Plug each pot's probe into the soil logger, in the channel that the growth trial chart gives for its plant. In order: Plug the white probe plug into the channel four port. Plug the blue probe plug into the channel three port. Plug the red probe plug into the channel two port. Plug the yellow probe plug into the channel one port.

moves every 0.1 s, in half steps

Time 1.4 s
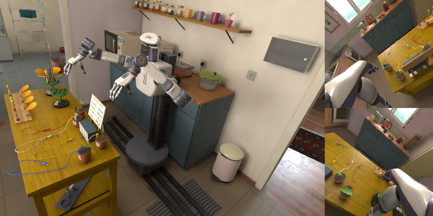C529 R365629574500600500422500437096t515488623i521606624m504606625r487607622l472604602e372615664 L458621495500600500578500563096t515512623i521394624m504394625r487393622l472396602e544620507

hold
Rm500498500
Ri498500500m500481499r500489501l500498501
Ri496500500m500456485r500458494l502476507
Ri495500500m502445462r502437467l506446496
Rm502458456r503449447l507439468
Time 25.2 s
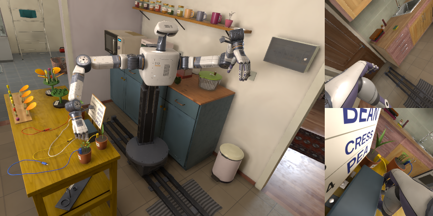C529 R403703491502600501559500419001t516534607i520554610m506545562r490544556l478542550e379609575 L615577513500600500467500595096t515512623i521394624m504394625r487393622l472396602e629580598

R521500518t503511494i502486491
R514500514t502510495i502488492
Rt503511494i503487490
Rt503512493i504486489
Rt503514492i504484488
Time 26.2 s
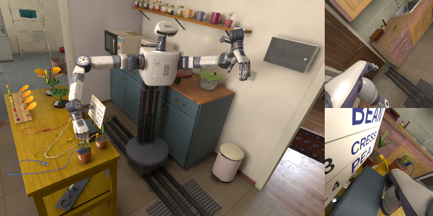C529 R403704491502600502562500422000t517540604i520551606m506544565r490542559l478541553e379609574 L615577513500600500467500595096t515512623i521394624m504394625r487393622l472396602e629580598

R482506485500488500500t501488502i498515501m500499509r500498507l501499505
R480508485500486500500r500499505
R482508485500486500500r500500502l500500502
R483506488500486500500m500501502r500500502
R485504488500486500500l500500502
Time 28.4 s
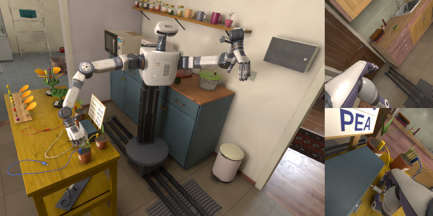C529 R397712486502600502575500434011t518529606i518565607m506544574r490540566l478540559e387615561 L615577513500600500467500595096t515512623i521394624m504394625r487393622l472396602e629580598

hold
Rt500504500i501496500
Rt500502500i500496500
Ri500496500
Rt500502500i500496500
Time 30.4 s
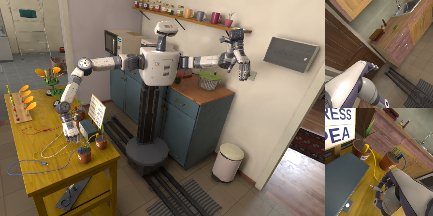C529 R393704484503600502562500422000t518535606i519557608m507544564r490541557l478541552e383611567 L615577513500600500467500595096t515512623i521394624m504394625r487393622l472396602e629580598

R520500515
hold
Rr499502499
hold
hold
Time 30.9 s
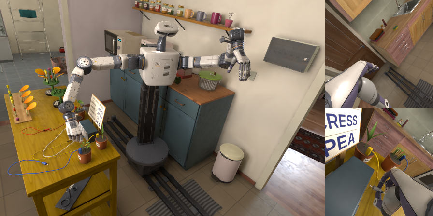C529 R395704485503600502560500420000t518536606i520557608m507545563r490543556l478541551e382610569 L615577513500600500467500595096t515512623i521394624m504394625r487393622l472396602e629580598

R504500506499510502500
R509500510498518506500
R512498513496516505500
R513498511
R511500510
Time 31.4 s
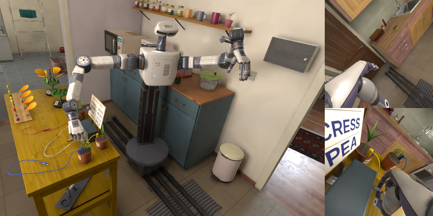C529 R397703487501600500553500415000t518536606i520557608m507545563r490543556l478541551e380609573 L615577513500600500467500595096t515512623i521394624m504394625r487393622l472396602e629580598

R510500508500496500500
R507500505
hold
hold
R505500504t502509496i500491495
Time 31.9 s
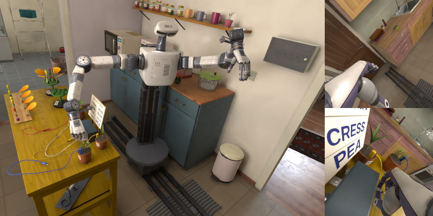C529 R398703488501600500555500416000t517536606i520557608m507545563r490543556l478541551e379609574 L615577513500600500467500595096t515512623i521394624m504394625r487393622l472396602e629580598

R508500507500498500500t503514492i502486491m500500501
R513500511500496500500t504516491i503485490
R515500512500494500500
R519500513
R520502515i503484490m500500499
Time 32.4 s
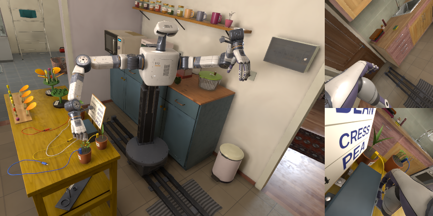C529 R400703490501600500557500418000t517536605i519557607m507545563r490543556l478541551e379609575 L614577513500600500467500595096t515512623i521394624m504394625r487393622l472396602e629580598

R521500514
R517500512
hold
hold
hold
R509502505
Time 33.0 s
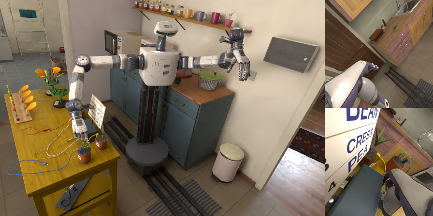C529 R401703491501600500556499417000t515537605i519557608m507545562r490543556l478541551e378609576 L614577513500600500467500595096t515512623i521394624m504394625r487393622l472396602e629580598

R502502501
R499500497
R495502496
hold
R497502497500500500500
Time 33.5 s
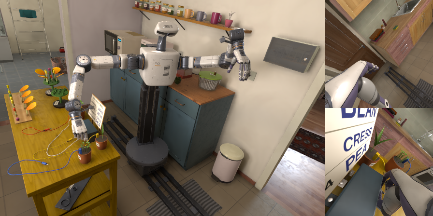C529 R401703490501600500557500418000t517536605i520556608m507545562r490543556l478541551e379609575 L615577513500600500467500595096t515512623i521394624m504394625r487393622l472396602e629580598

hold
hold
R502500501t503512494i501488492
R503500503t501504499i500495498
Rt500499500i500501500
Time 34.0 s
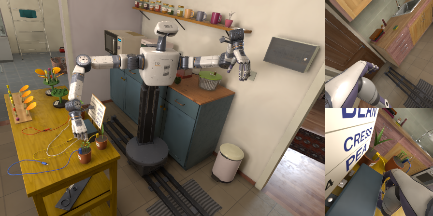C529 R401703490501600500557500418000t517536606i520557608m507545562r490543556l478541551e379609575 L615577513500600500467500595096t515512623i521394624m504394625r487393622l472396602e629580598

R501502503t500496501i499503500
R497502501i500503499
R494498498
R490480492500498500500t500500499
R484458484499494502500
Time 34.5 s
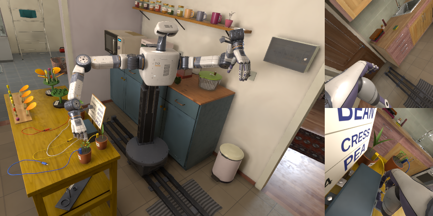C529 R400701490501600501558500418005t517532606i520560607m507545562r490543556l478541551e379609576 L615577513500600500467500595096t515512623i521394624m504394625r487393622l472396602e629580598

R473432474499492502500i499502500m500499502r500499502l500500502
R461414467499490502500m500499506r500498504
R449410459500492500500t500499501i498502501m500500507r500499503l501498505
R442422454m500500506r500499506l500499503
R448442456500498500500m500500506
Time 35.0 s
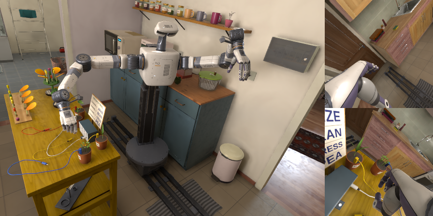C529 R390684482500600500562500422006t517532606i518562608m507544569r490541560l478540555e379608575 L615577513500600500467500595096t515512623i521394624m504394625r487393622l472396602e629580598

R461462467r500499505l500500502
R479480482r500500502
Rr500500502
R498498499m500500501l501500502
hold
hold
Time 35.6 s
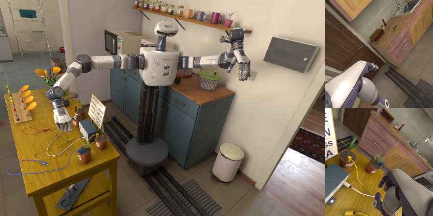C529 R385678477500600500563500422006t517532606i518562608m507544574r490540566l479540559e381608571 L615577513500600500467500595096t515512623i521394624m504394625r487393622l472396602e629580598

Rl500499501 B503501500
B513505500
B528510500
B541514500
Rl501500500 B551518500
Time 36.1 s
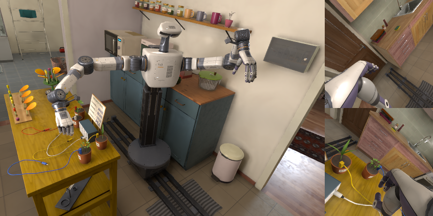C529 R390678470500600500563499422006t517532606i518562608m507544574r490540566l478539560e387608563 L620576506500600499467501595096t515512623i521394624m504394625r487393622l472396602e635580590

B557521500
B558521499
B555520499
B547517500
B536513500
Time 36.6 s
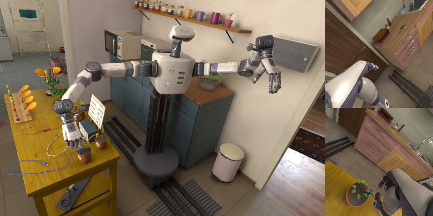C529 R412678443500600500563501422006t517532606i518562608m507544574r490540566l479539559e406608539 L642578479500600500468500595096t515512623i521394624m504394625r487393622l472396602e654580566

B522508500
hold
hold
hold
hold
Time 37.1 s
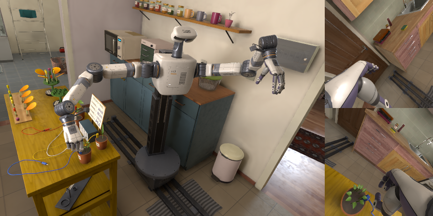C529 R413678442500600500562500422006t517532606i518562608m507544574r490540566l479539559e410608535 L643577477500600500468500595096t515512623i521394624m504394625r487393622l472396602e658580561

hold
hold
hold
hold
hold
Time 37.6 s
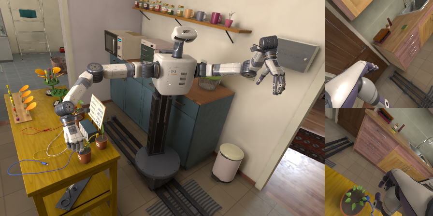C529 R414678441500600500563500422006t517532606i518562608m507544574r490540566l479539559e410608535 L644577477500600500468500595096t515512623i521394624m504394625r487393622l472396602e658580561

hold
hold
R487500500499508502500
R470502500498516506500
R449512501499528508500
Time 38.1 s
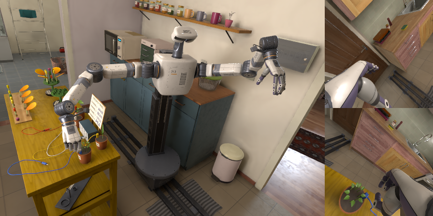C529 R410679441498600499557501418006t517532606i518562608m507544574r490540566l479539559e409608536 L644577477500600500468500595096t515512623i521394624m504394625r487393622l472396602e658580561

R436522501499534510500
R430534501498538512500
R428540500497540514500
R429542498497540514500
R428542500497542514500
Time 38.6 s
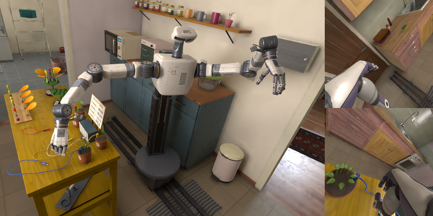C529 R392687441488599500527504404006t517532606i518562608m507544574r490540566l479539559e409608537 L644577477500600500468500595096t515512623i521394624m504394625r487393622l472396602e658580561

R428542500497540514500
R429544498495540513500
R429544498497540514500
R429544498497540514500
R428546500498540512500
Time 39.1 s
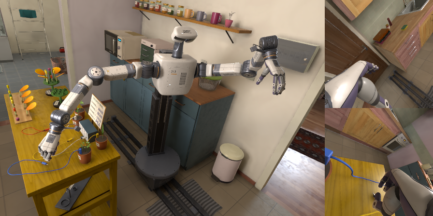C529 R374698441478597504493503400006t517532606i518562608m507544574r490540566l479539559e412611531 L644577477500600500468500595096t515512623i521394624m504394625r487393622l472396602e658580561

R428548500498538512500
R439540498498532512500
R455530497499522508500
R473518497498512506500
hold
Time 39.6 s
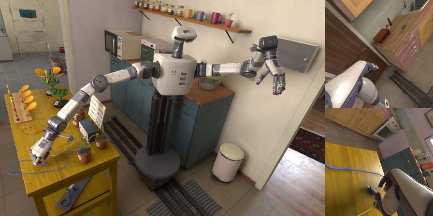C529 R363705441473596508473500404006t517532606i518562608m507544574r490540566l479539559e419619522 L644577476500600500468500595096t515512623i521394624m504394625r487393622l472396602e658580561

hold
hold
hold
R499510502t500497500i499503500
R499518504502500501500
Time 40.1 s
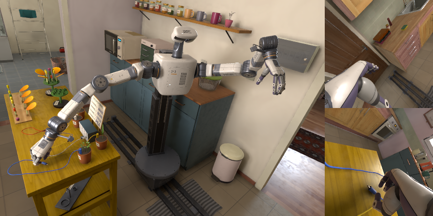C529 R363706441472596508473500404008t517530606i518564608m507544574r490540566l479539559e420620521 L644577477500600500468500595096t515512623i521394624m504394625r487393622l472396602e658580561

R499526504
R499526502
R499522502i500500499
R500514500
R500506500
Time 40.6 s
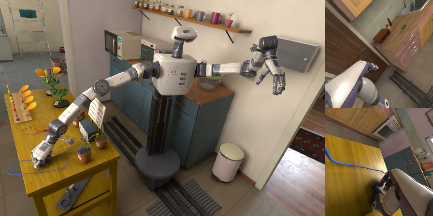C529 R362711442472596508473500404011t517529606i518565607m507544574r490540566l479539559e422625520 L644577477500600500468500595096t515512623i521394624m504394625r487393622l472396602e658580561

hold
Ri500500501
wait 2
Rt500505500i500496501
hold
Ri500495500
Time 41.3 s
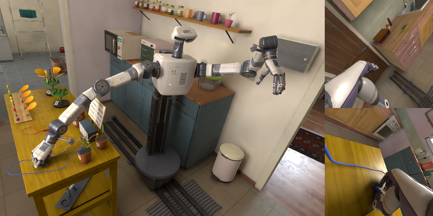C529 R363711441472596508472500404005t517533606i518562608m507544574r490540566l479539559e422625520 L644577477500600500468500595096t515512623i521394624m504394625r487393622l472396602e658580561

Ri500495500
Rt500501500i500495500
Rt500497500i500496501
Rt500498499i500499500
Rt500500499m500500498r500500499l500500499
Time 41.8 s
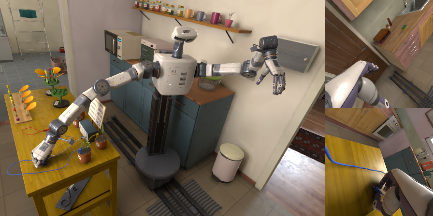C529 R363711442472596508472500404004t517532606i518558608m507544574r490540566l479539559e422625520 L644577477500600500468500595096t515512623i521394624m504394625r487393622l472396602e658580561

R503504503499500496500t500502499i500499499r500500498l500500498
R509504510496500486500m500500497r500500497
R516504514495500479500l500500498
R521504520493500472500
R523504519492500470500
